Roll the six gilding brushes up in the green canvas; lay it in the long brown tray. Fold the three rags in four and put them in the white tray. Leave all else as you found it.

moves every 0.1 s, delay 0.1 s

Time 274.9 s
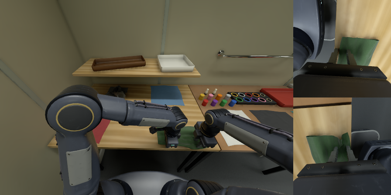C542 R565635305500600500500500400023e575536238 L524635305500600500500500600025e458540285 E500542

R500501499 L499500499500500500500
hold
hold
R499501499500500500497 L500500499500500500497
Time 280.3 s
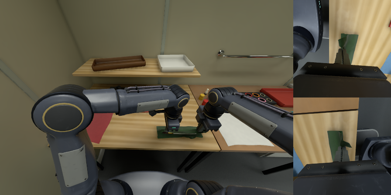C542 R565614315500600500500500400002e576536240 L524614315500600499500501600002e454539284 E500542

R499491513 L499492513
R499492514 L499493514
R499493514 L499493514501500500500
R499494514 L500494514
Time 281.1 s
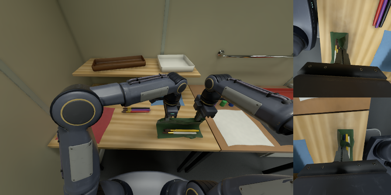C542 R565609329500600500500500400002e575536252 L524609328500600500500500600002e457542289 E500542

R499498515 L500498515
R499499515 L500499515
R499500515 L499501515
R500501516 L499502516
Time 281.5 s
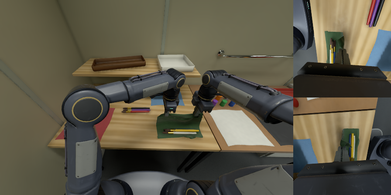C542 R565609336500600500500500400002e575536259 L524609335500600500500500600002e459544293 E500542

R500503515 L499503515
R499504514 L499503514
R499503513 L499503513
R499503510 L499504511
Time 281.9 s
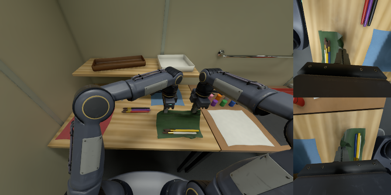C542 R565611342500600500500500400002e575537266 L524611342500600500500500600002e461547296 E500542

R499503508 L499503508
R499502505 L499502505
R500501503 L499501503
R500500501
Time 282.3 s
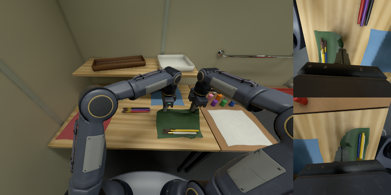C542 R565612345500600500500500400002e574538268 L524612345500600500500500600002e461548297 E500542

hold
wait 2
R499501501 L500501501
R499503503 L500503504
R499505507 L499506507
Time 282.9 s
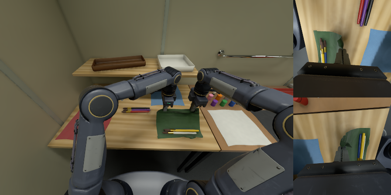C542 R565613346500600500500500400002e574538270 L524612345500600500500500600002e462549298 E500542

R499507509 L499508508
R499509509 L499509509
R499509509 L499509509
R499509508 L499509509
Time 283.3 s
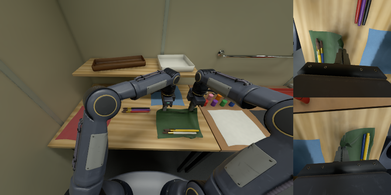C542 R565616350500600500500500400002e574539274 L524616349500600500500500600002e463551301 E500542

R499509508 L499510508
R500509507 L499509507
R499509507 L499509507
R499510506 L499510507
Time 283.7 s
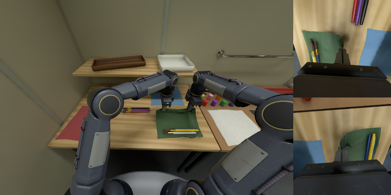C542 R565621353500600500500500400002e574541278 L524620353500600500500500600002e464553303 E500542

R499510506 L499510506
R499509506 L499510505
R499509506 L499509505
R499508505 L499509505
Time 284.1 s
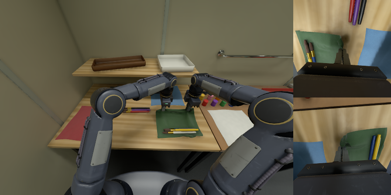C542 R565625356500600500500500400002e574543282 L524625356500600500500500600002e465555305 E500542

R499507504 L499508504
R499507503 L499507503
R499507503 L500506503
R500506503 L500506503
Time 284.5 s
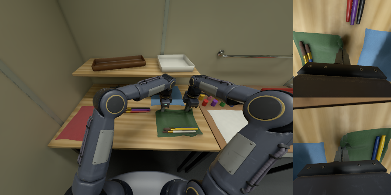C542 R565629358500600500500500400002e574544285 L524629358500600500500500600002e466557307 E500542

R500505503 L499505503
R499504502 L499504503
R498504502 L499504502
R499503501 L499504501
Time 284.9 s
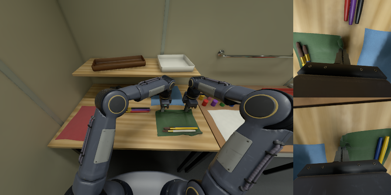C542 R565631360500600500500500400002e574545287 L524631359500600500500500600002e466559308 E500542

R499502501 L499503500
R499501500 L499501500
L499500500
hold
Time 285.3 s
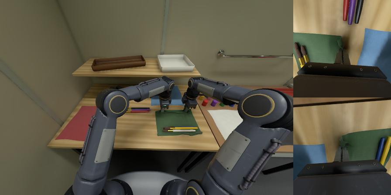C542 R565633360500600500500500400002e574545287 L524632360500600500500500600002e466559308 E500542

hold
R499499499500500500520 L499499499500500500520
hold
hold
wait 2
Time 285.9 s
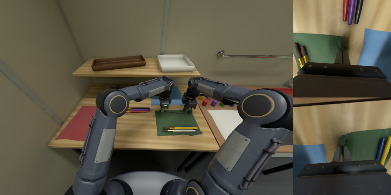C542 R565633360500600500500500400022e574545287 L524633360500600500500500600013e466559308 E500542

hold
hold
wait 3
R500497499 L500497499
R500494499 L500494499
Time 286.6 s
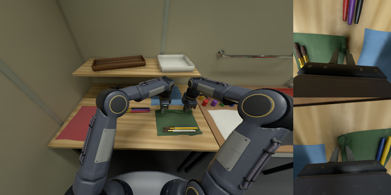C542 R565633360500600500500500400022e574545287 L524632360500600500500500600022e467559308 E500542

R499491499 L499491499
R499488499 L499489499
R499487500 L499488499
R499487500 L500487499
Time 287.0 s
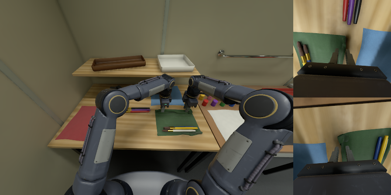C542 R565628360500600500500500400022e573544286 L524628360500600500500500600022e466558308 E500542

R499488499 L500487499
R500487497 L499487497
R499487493 L499487494
R499487489 L499488490
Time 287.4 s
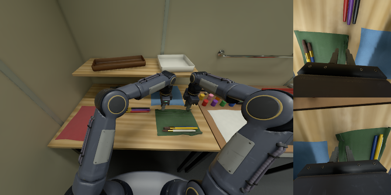C542 R565623359500600500500500400022e573543284 L524623359500600500500500600022e466557306 E500542

R499491487 L499491487
R499496487 L499495486
R499498486 L499498486
R500499487 L499500486
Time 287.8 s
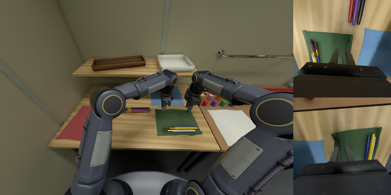C542 R565621354500600500500500400022e574541278 L524621354500600500500500600022e464553303 E500542

R500499488 L499499488
R500499490 L499499490
R499499492 L499499493
R499499495 L499499495
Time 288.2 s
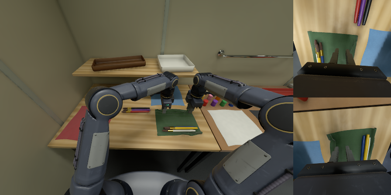C542 R565621350500600500500500400022e574540275 L524620350500600500500500600022e463551301 E500542

hold
hold
hold
R498504499 L500504499
R497509498 L502509499
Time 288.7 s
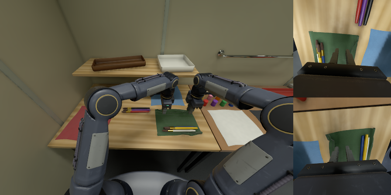C542 R565621349500600500500500400022e574540275 L524621349500600500500500600022e463551301 E500542

R496515498501500500500 L503515498501500500500
R496518498 L503518498
R496517498501500500500 L502517498501500500500
R497515499 L501516499501500500500
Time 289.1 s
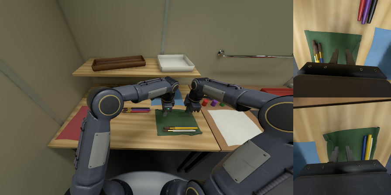C542 R564628349499600501500501400022e574540276 L526628349500600501500499600022e464552302 E500542

R498513499501500499500 L500513499
R499511499 L499511499
R499508499 L499509499
R500506499 L500506499
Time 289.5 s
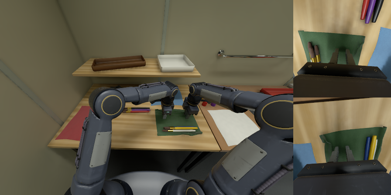C542 R563634349500600502500502400022e574541278 L526634349500600502500498600022e465553303 E500542

R500504499 L499503499
R499502499 L499502499
hold
hold
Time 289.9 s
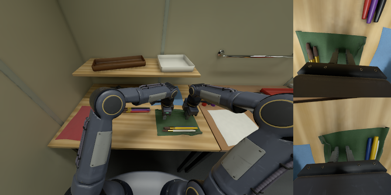C542 R564635349500600502500502400022e575541278 L526635349500600502500498600022e465554303 E500542

hold
R499500503500500500540 L499500503501500500540
R499500507500500500540 L499500507501500500540
R499500510500500500540 L499500511500500500540
R499500512500500500540 L499500512500500500540
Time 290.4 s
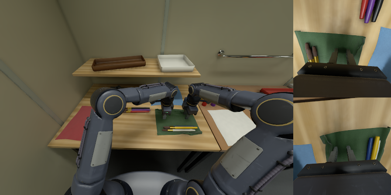C542 R564635352500600502500502400043e574542281 L526635352500600502500498600040e466555305 E500542

R499500512501500500540 L499500511500500500540
R499500511501500500539 L499500511500500500540
R499500510 L499500511500500500530
R499500508 L499500508
